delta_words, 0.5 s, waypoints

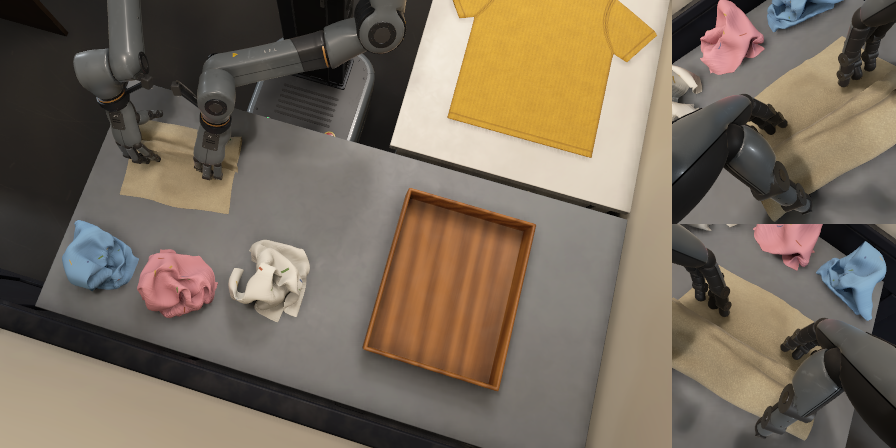R -434 1120 446, 24 94 23, -17 27 -95, 90, tips 17 -7 124, 28 100 125, 6 100 124, -17 100 121. L -300 1126 415, -9 95 29, 26 -26 93, 91, tips 16 6 123, 28 -99 125, 6 -102 124, -17 -101 120. Base. Camera 1165, 0 98 20, 100 0 0

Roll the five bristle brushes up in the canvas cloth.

R right 1 up 44 away 5 tipnear 11 tipleft 3 open 1t500500500i500500500m500500500r500500500 L right 6 up 49 away 16 tipnear 11 tipleft 3 close 1t500500500i500500500m500502500r500501500 B500500500
